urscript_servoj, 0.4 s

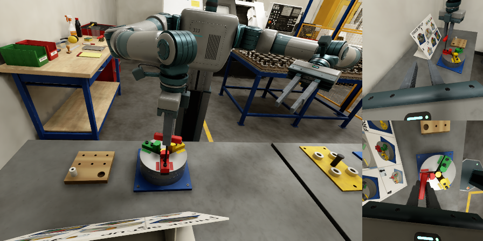R joints 85 14 -74 63 -101 101 138, 747 -89 226, 0 0 -100, -100 2 0, 17. L joints 87 69 -80 119 -96 40 10, 658 247 353, 61 -57 -54, -68 -73 0, 32. Torso joints 820. Base. Camera 1147 -49 567, -83 -2 -56, -10 99 12
servoj([1.4901, 0.2422, -1.2929, 1.0944, -1.7642, 1.7624, 2.4093]) # right
rq_move(221) # right
servoj([1.5223, 1.2038, -1.3920, 2.0732, -1.6807, 0.7058, 0.1775]) # left
rq_move(190) # left
set_torso([0.820])
set_base([0.000, 0.000, 0.0000])

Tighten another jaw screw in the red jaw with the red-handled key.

servoj([1.5066, 0.2438, -1.2993, 1.0939, -1.7464, 1.7660, 2.2264]) # right
rq_move(255) # right
servoj([1.5224, 1.2046, -1.3919, 2.0742, -1.6806, 0.7056, 0.1776]) # left
set_base([0.000, 0.000, 0.0005])
